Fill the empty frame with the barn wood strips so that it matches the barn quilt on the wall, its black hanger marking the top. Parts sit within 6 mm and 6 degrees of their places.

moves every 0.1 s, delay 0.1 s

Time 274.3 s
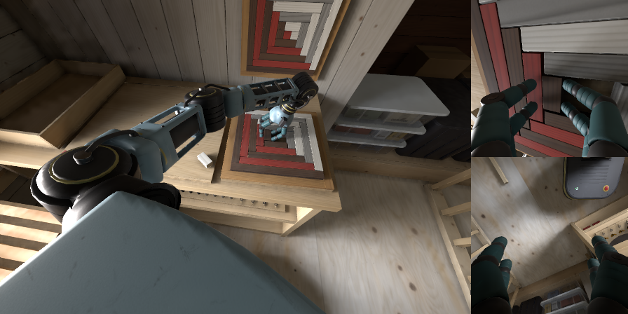C556 R608585227500600500421500562112t519434631i519566631m481566631r481434631e601552153 L533625366468595504594533488035t518526631i519475631m481474631r481526631e481568332 E538555

hold
L501499498
L503496498
L503489498
L500482497500500499500
L490477494500498496500
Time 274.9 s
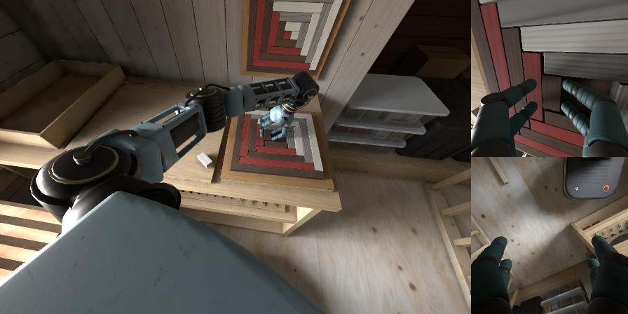C556 R608585227500600500421500562112t519434631i519566631m481566631r481434631e601552153 L534624366468595504594533488035t518526631i519475631m481474631r481526631e482567332 E538555

L478476489500494493500t500502500i500497500m500497500r500503500e460492515
L466481485500489490500e442491517
L457487481499485489500t500502500m500498500r500502500e433493513
L453494478499482488500e431497507
L452497477499481488500e429502499
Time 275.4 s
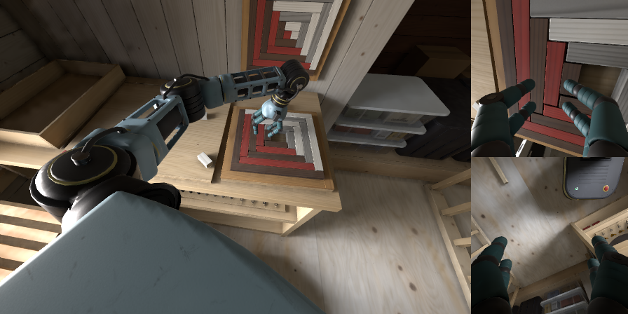C556 R608585227500600500421500562112t519434631i519566631m481566631r481434631e601552153 L525616362477597502597523497039t518527631i519472631m481472631r481528631e465564337 E538555

L452499477500481488500e430501493
L452499477500481489500e432497488
L452499477501480490500
L451499476501480491500
L449500475501479494500
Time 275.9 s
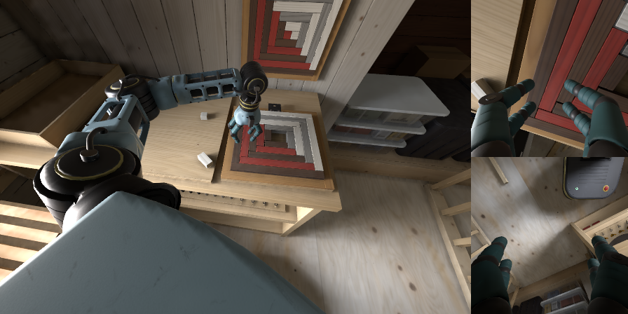C556 R608585227500600500421500562112t519434631i519566631m481566631r481434631e601552153 L506616353494600500597506524040t518528631i519472631m481472631r481528631e435563334 E538555

L447501474500478497500
L446502474499478499500
L447503474499478500500
L452502477499480500500
L458501480499482501500
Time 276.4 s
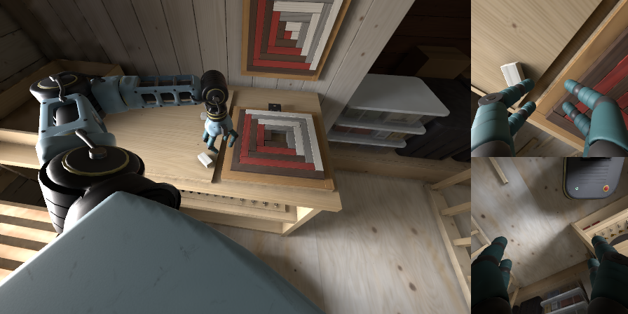C555 R608585227500600500421500562112t519434631i519566631m481566631r481434631e601552153 L485616344500600501586499552040t518528631i519472631m481472631r481528631e411554322 E538555

L468501484499487501500
L477500488499491501500
L486500492
hold
L498500498500499500500
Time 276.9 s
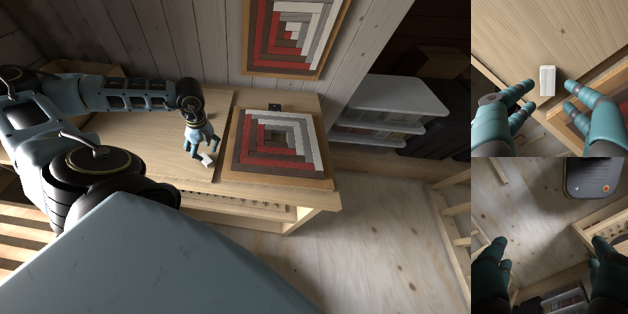C555 R608585227500600500421500562112t519434631i519566631m481566631r481434631e602552153 L472617338500600500574500567040t518528631i519472631m481472631r481528631e401545312 E538555

hold
hold
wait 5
L501508499
L501517499500501500500
L500523499
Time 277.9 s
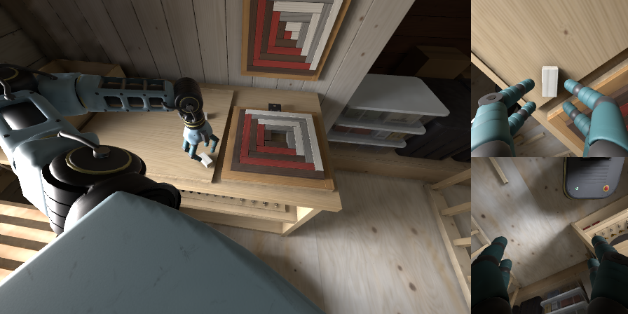C555 R608585227500600500421500562112t519434631i519566631m481566631r481434631e602552153 L471617338500600500574500567040t518528631i519472631m481472631r481528631e401545312 E538555

L499524499
L500521499
L500518498t500495500i500506500m500505500r500495500
L500512499
L500507499t500495500i500506500m500505500r500495500
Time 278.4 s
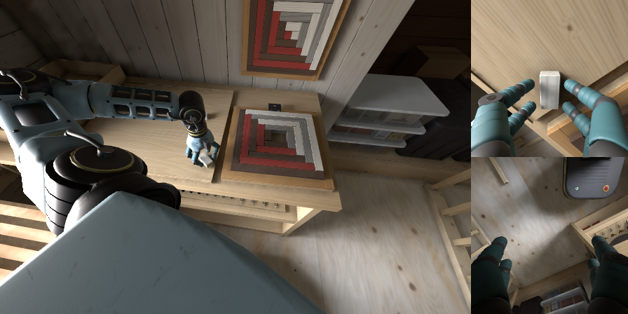C555 R608585227500600500421500562112t519434631i519566631m481566631r481434631e602552153 L472627338500600500575500566038t518527631i519473631m481473631r481527631e403547314 E538555

Lt500495500i500506500m500505500r500495500
Lt500495500i500506500m500505500r500495500
Lt500499500i500501500m500505500r500495500
Lt500496499i500506498m500505499r500495499
Lt500491497i500514495m500512496r500488496
Lt500486495i500521492m500519493r500481493
L500495499i500521492m500519492r500481492
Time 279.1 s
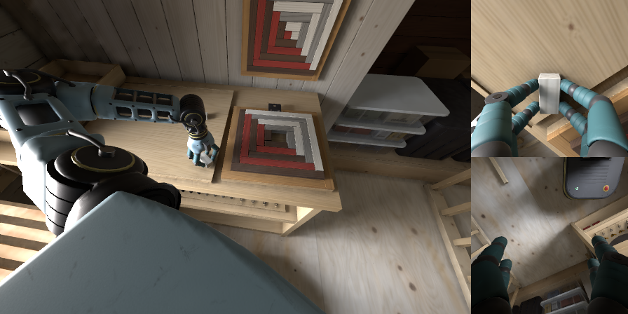C555 R608585227500600500421500562112t519434631i519566631m481566631r481434631e602552153 L472628338500600500575500567025t518520631i519480631m481479631r481521631e403548314 E538555

L500486499
L504476500
L511467503500499500500r500482493
L524467509500496500500
L540473515500490500500
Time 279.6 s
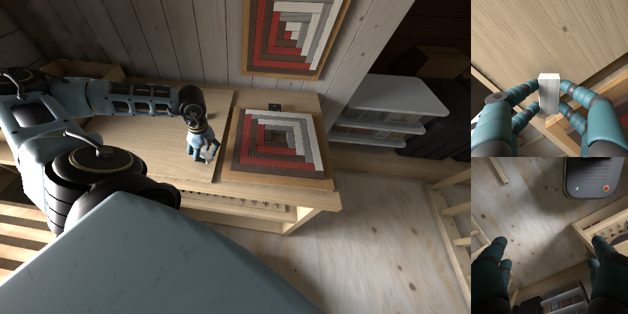C555 R608585227500600500421500562112t519434631i519566631m481566631r481434631e602552153 L473621338500600500574500567024t518520631i519480631m481480631r481520631e403547314 E538555

L552483521500486500500
L559491523500483500500
L562496524501482500500
L562499523501482500500
L562499524501482500500e563523527
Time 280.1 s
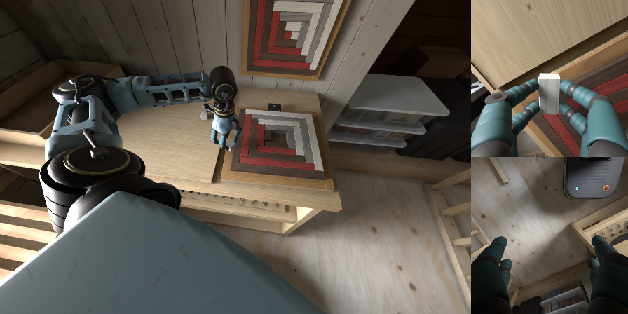C556 R608585227500600500421500562112t519434631i519566631m481566631r481434631e601552153 L495615347500600499559501581024t518520631i519480631m481480631r481520631e418559327 E538555

L562500524501482500500
L562500524501482500500
L562502524502482499500
L562503524502482499500
L562506524502482499500
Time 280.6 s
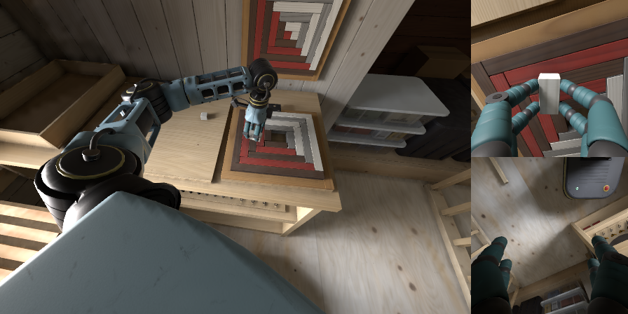C556 R608585227500600500421500562112t519434631i519566631m481566631r481434631e601552153 L523615359499600499534501594024t518520631i519480631m481480631r481520631e450567337 E538555

L558507523502483500500
L551507520502485500500
L541505516502488499500
L530502512502491499500
L519501507
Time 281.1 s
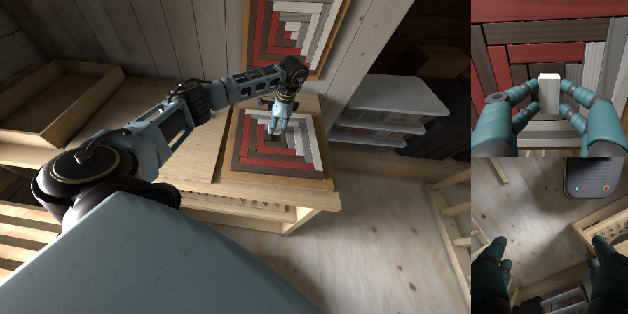C556 R608585227500600500421500562112t519434631i519566631m481566631r481434631e601552153 L542618367499600499515502599024t518520631i519480631m481480631r481520631e471567335 E538555

L510500504
hold
hold
hold
hold
L499504499
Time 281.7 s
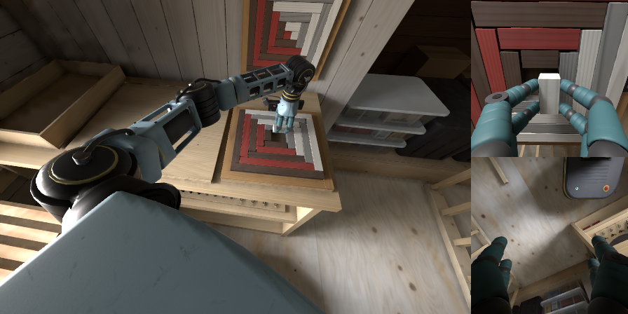C556 R608585227500600500421500562112t519434631i519566631m481566631r481434631e601552153 L546618368500600500512500599024t518520631i519480631m481480631r481520631e477566334 E538555

L499509500
L499512500
L499512499
L499509498
L500507498
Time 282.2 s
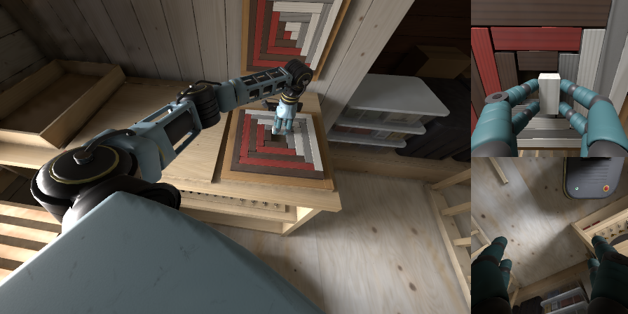C556 R608585227500600500421500562112t519434631i519566631m481566631r481434631e601552153 L546621369500600500512500599024t518520631i519480631m481480631r481520631e477567333 E538555

L500505498
L500505499t500491497i500516494m500514495r500486495
Lt500497499i500506498m500505498r500495498
Lt500501500i500499500m500499500r500501500
Lt500503500i500497500m500497500r500503500
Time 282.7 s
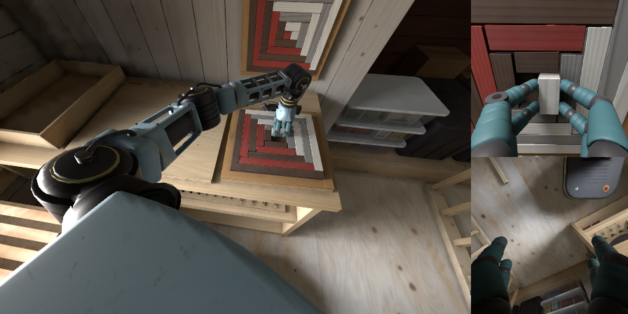C555 R608585227500600500421500562112t519434631i519566631m481566631r481434631e601552153 L546624369500600500512500599025t518520631i519479631m481479631r481520631e477568333 E538555

Lt500504500i500497500m500497500r500504500
hold
Lt500503500
Li500499500r500503500
hold
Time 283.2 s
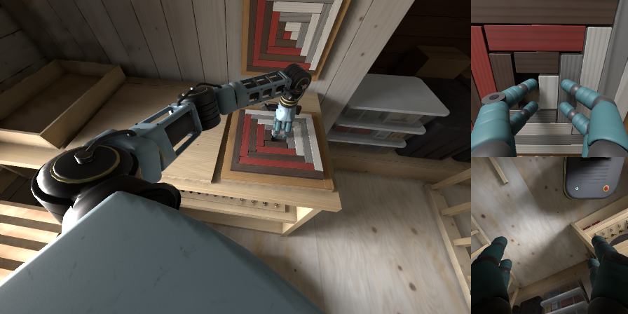C555 R608585227500600500421500562112t519434631i519566631m481566631r481434631e601552153 L546624369500600500512500599032t518524630i519476631m481475631r481523630e477568333 E538555

Lt500502501
Lr500502501
hold
Lr500499500
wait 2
L499492498
L497484499
L487478504i500499500
L473477509t500502500i500497500m500497500r500503500
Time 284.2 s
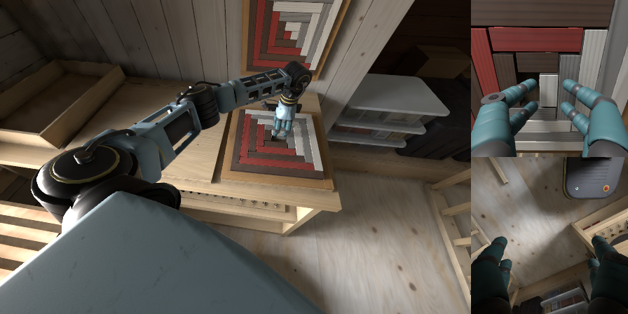C556 R608585227500600500421500562112t519434631i519566631m481566631r481434631e601552153 L545621369500600500512500599035t518526631i519475631m481475631r481525631e477567333 E538555

L458483514500499500500
L447490518
L441496521500498500500
L439498522m500499500
L439499522500498500500
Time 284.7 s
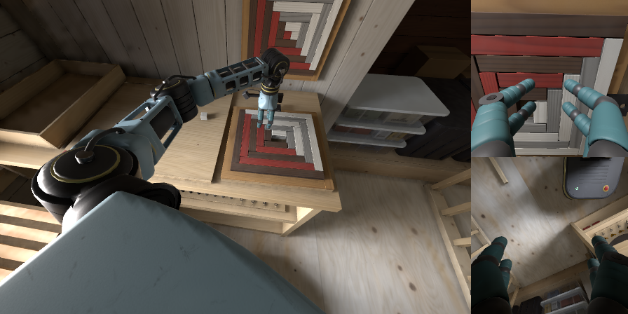C556 R608585227500600500421500562112t519434631i519566631m481566631r481434631e601552153 L527616376501600501511499599039t518528631i519472631m481473631r481527631e462566337 E538555

L439499522
L439499521499498501500
L439499522500498501500
L439500522
L439501522500498500500
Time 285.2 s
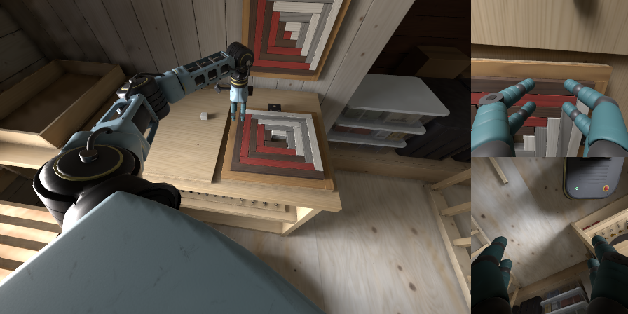C556 R608585227500600500421500562112t519434631i519566631m481566631r481434631e601552153 L501616386500600500508500600039t518528631i519472631m481472631r481528631e444564336 E538555

L438502522
L440502521500498500500
L446502519
L454501516
L465500512500499501500
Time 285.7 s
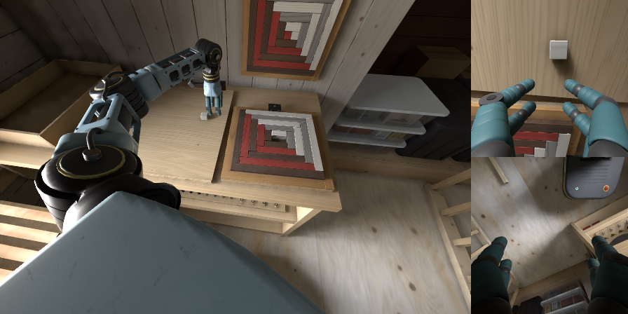C556 R608585227500600500421500562112t519434631i519566631m481566631r481434631e601552153 L477617395501600500506500600039t518528631i519472631m481472631r481528631e432562333 E538555

L474499508
L485500504
hold
hold
hold
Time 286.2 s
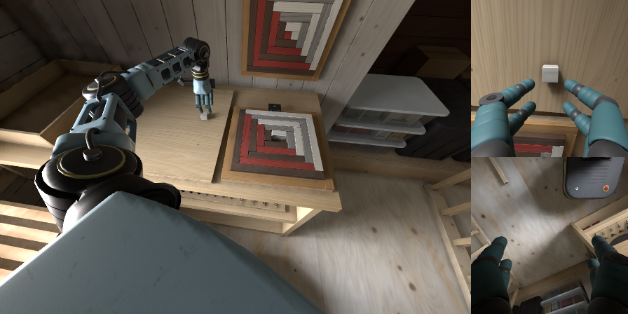C556 R608585227500600500421500562112t519434631i519566631m481566631r481434631e601552153 L469617399500600500505500600039t518528631i519472631m481472631r481528631e429561332 E538555

hold
L501508498
L501516499
L501522499501501500500
L500523499
L501521498
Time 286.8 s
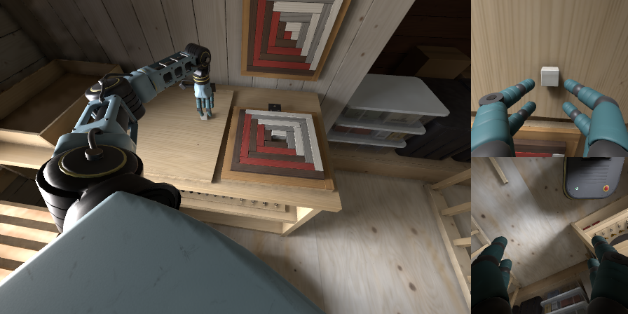C556 R608585227500600500421500562112t519434631i519566631m481566631r481434631e601552153 L469622399500600500506500600039t518528631i519472631m481472631r481528631e430562332 E538555

L500518498
L500511498
L500505498
L500501498
Lt500495500i500506500m500505500r500496501
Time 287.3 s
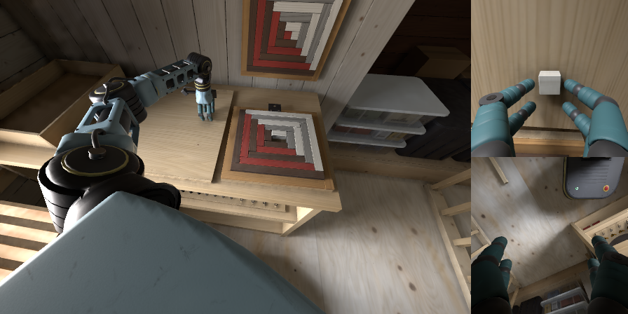C556 R608585227500600500421500562112t519434631i519566631m481566631r481434631e601552153 L469628399500600500506500600039t518528631i519472631m481472631r481528631e430564332 E538555

hold
Lt500494499i500506499m500505500r500496500
Lt500494500i500506500m500505500r500495500
Lt500495500i500506500m500505500r500495500
Lt500501500i500501500m500505500r500495500
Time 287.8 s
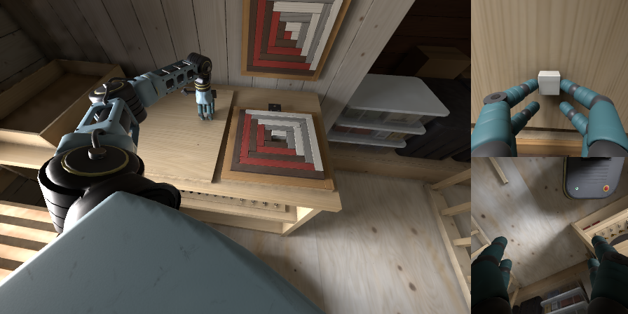C556 R608585227500600500421500562112t519434631i519566631m481566631r481434631e601552153 L469628399500600501506499600027t518521631i519478632m481478631r481522631e430565332 E538555

Li500500499m500505500r500495500
Lm500505500r500495500
Lm500505500r500495500
Lm500505500r500495500
Lm500505500r500495500
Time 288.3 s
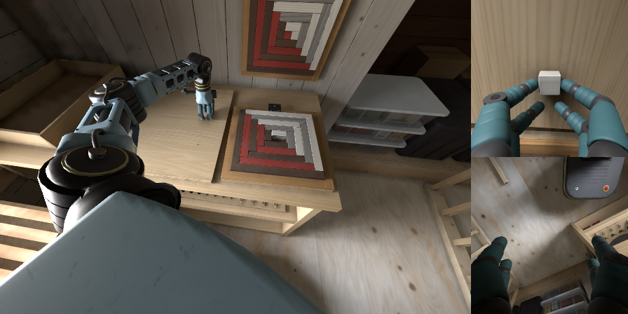C556 R608585227500600500421500562112t519434631i519566631m481566631r481434631e601552153 L469628399500600500506499600029t518523631i519478631m481486631r481515631e430564332 E538555

Lm500505500r500495500
Lm500505500r500495500
Lm500505500r500495500
Lm500505500r500495500
Lt500497500i500504500m500503499r500497499
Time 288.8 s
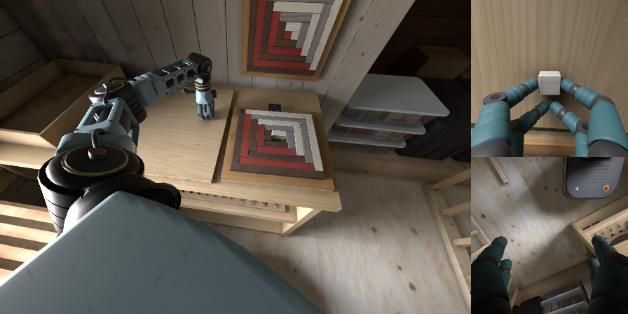C556 R608585227500600500421500562112t519434631i519566631m481566631r481434631e601552153 L469628399500600501506499600029t518523631i519478631m481493631r481507631e430564332 E538555

Lt500492498i500512497m500509495r500490495
Lt500487496i500519494m500516491r500483491
Lt500487495i500520492m500517490r500482490
Lt500487495i500520492m500517491
hold
Lt500488496
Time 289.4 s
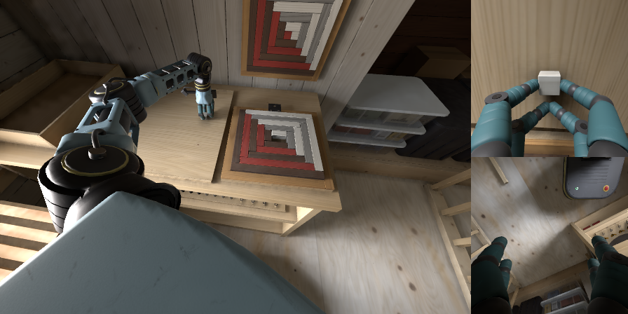C556 R608585227500600500421500562112t519434631i519566631m481566631r481434631e601552153 L469628399500600501506499600024t518520630i519480631m481495630r481506630e430564332 E538555

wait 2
L500490498
L501481498
L508470495
L518465491
L533469484
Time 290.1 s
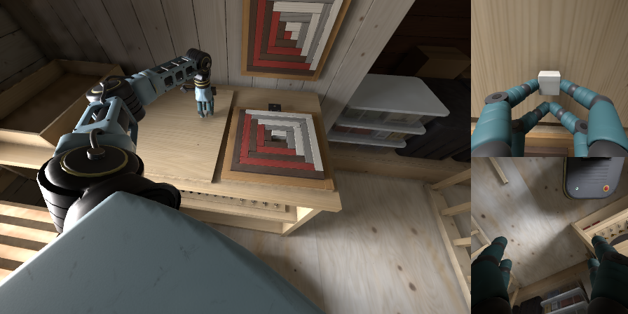C556 R608585227500600500421500562112t519434631i519566631m481566631r481434631e601552153 L469624399500600501506499600024t518520630i519480631m481495630r481506630e429563332 E538555

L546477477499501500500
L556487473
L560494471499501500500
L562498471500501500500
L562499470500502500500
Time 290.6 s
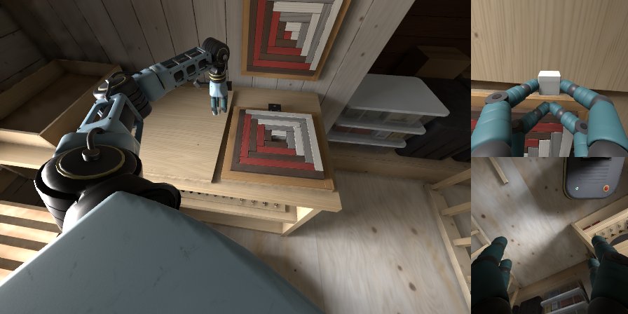C556 R608585227500600500421500562112t519434631i519566631m481566631r481434631e601552153 L490615389500600500507500600024t518520630i519480631m481495630r481506630e437563335 E538555

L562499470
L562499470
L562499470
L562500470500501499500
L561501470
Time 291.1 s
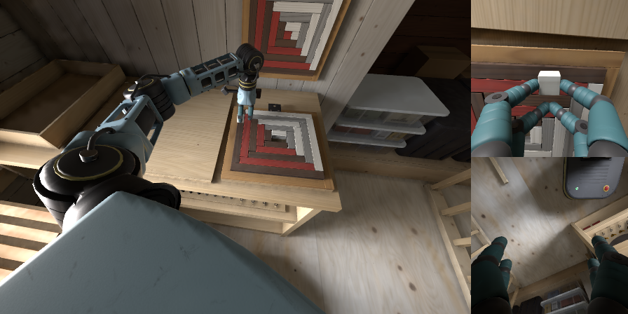C556 R608585227500600500421500562112t519434631i519566631m481566631r481434631e601552153 L516615377500600500509500600024t518520630i519480631m481495630r481506630e452566337 E538555

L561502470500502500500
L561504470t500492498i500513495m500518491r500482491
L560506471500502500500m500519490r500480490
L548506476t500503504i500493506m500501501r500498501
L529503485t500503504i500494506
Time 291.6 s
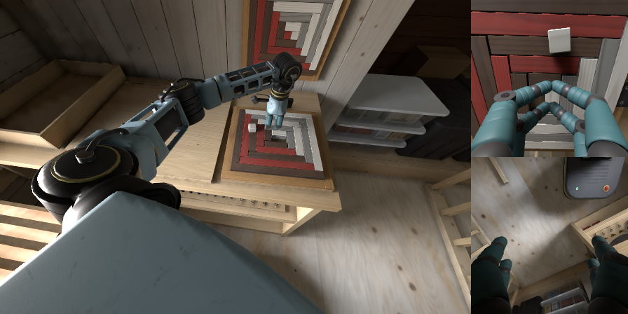C556 R608585227500600500421500562112t519434631i519566631m481566631r481434631e601552153 L541617366499600500511500599000t518509628i519496626m481495630r481506631e472567335 E538555

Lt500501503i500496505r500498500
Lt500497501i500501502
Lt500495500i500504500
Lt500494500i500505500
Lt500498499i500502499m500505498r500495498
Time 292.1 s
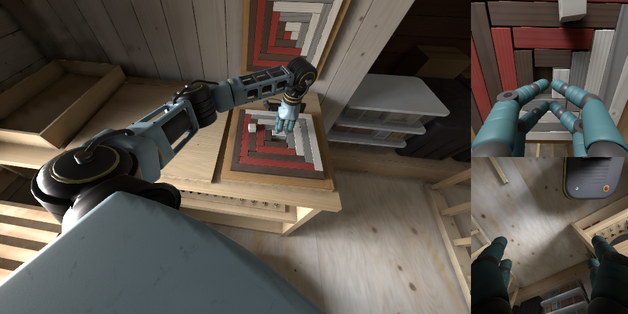C556 R608585227500600500421500562112t519434631i519566631m481566631r481434631e601552153 L546617363500600500511500599000t518509631i519492631m481493632r481507632e475567334 E538555

L498495499t500503500i500498500m500501499r500499499
L496488500t500512500i500489500m500490500r500510500
L488481503500499500500t500518500i500481500m500481499r500519499
L480477507500497500500t500517500i500481500m500480500r500520499
L468481512500495500500m500486499
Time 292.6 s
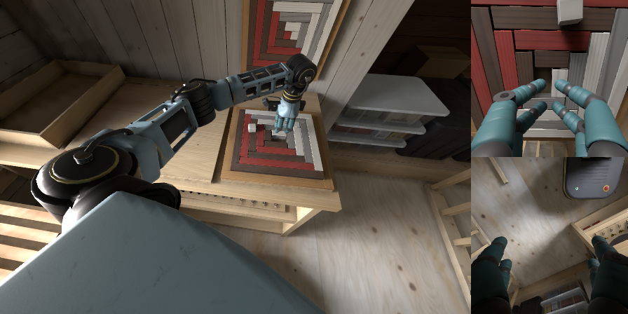C556 R608585227500600500421500562112t519434631i519566631m481566631r481434631e601552153 L544614364500600500511500599017t518518632i519485632m481486632r481514632e473566335 E538555

L458487516500492500500
L455495516500491500500
L458500515500492500500m500499500
L467502512500494500500
L476501509500495501500
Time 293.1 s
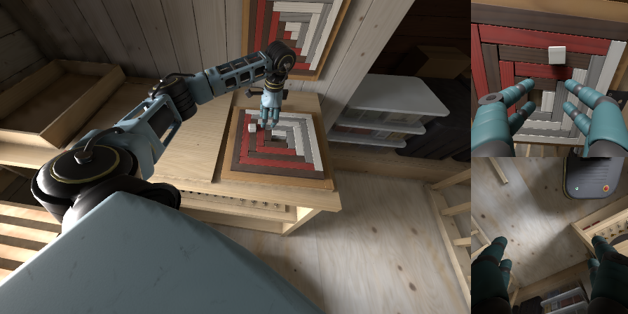C556 R608585227500600500421500562112t519434631i519566631m481566631r481434631e601552153 L528609371501600500500500600040t518528631i519472631m481472631r481528631e458565337 E538555

L485501505
hold
hold
L499499498500500500500
hold
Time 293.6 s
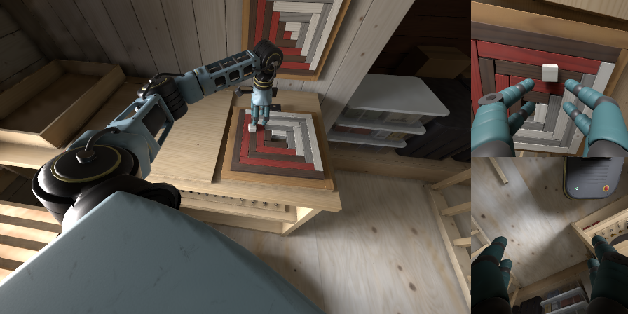C556 R608585227500600500421500562112t519434631i519566631m481566631r481434631e601552153 L522610373500600500497500600041t518528631i519472631m481472631r481528631e455565337 E538555

hold
L500508499
L501517499500501500500
L501523498
L500523498
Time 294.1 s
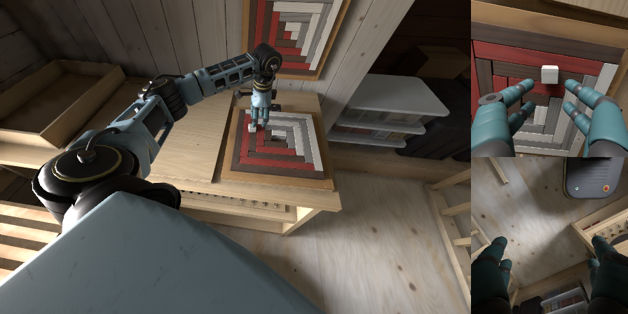C556 R608585227500600500421500562112t519434631i519566631m481566631r481434631e601552153 L522613373500600500497500600041t518528631i519472631m481472631r481528631e455566337 E538555

L500521498500501500500
L499518498
L500512498
hold
L500501499
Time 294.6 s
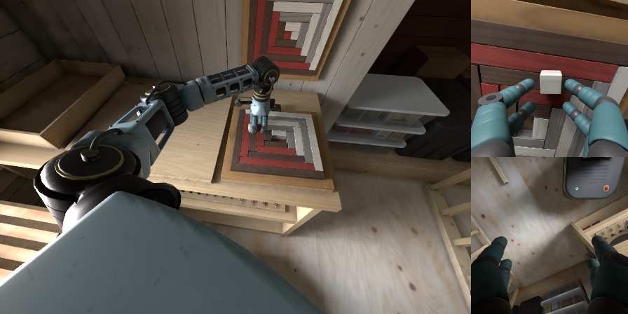C556 R608585227500600500421500562112t519434631i519566631m481566631r481434631e601552153 L522621373500600500498500600041t518528631i519472631m481472631r481528631e455569336 E538555

Lt500494500i500506500m500505500r500495500
hold
Lt500494500i500506500m500505500r500495500
Lt500494500i500506500m500505500r500495500
Lt500494500i500506500m500505500r500495500
